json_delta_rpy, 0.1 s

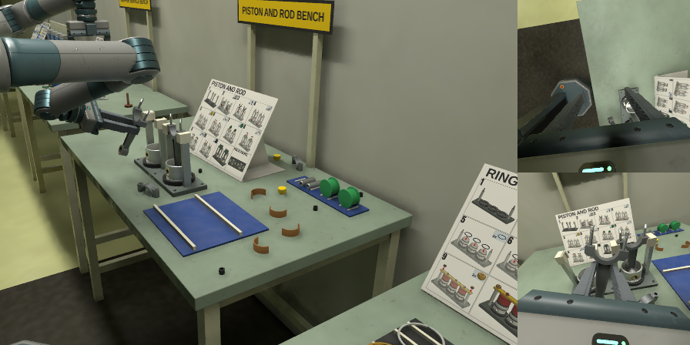R 542 111 188, 92 2 -39, -11 -94 -31, 35. L 501 380 328, 0 0 -100, 100 3 0, 100. Base. Camera 134 -1268 604, 50 78 -38, 84 -54 1

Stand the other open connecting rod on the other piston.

{"right": {"position": {"x": 15.7, "y": 16.0, "z": 1.8}, "rotation": {"roll": -3.0, "pitch": -1.6, "yaw": 1.2}, "grip": 0.20}, "left": {"position": {"x": -0.2, "y": 0.4, "z": 0.0}}}
